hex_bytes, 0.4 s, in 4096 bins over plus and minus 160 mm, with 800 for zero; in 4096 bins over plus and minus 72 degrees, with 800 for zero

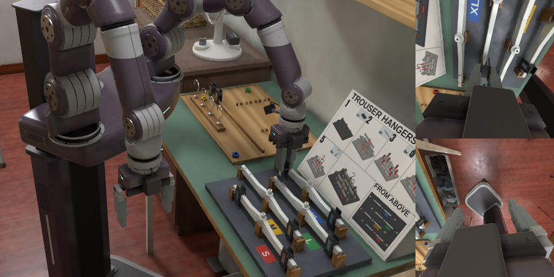R -94 720 839, 0 100 0, -86 0 -52, 94. L 256 798 1153, 0 100 0, -92 0 -40, 18. Base. Camera 931, 3 53 85, 100 -6 0

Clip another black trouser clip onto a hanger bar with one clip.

8008008008008008000007FF7F8845800800800FF5800800800
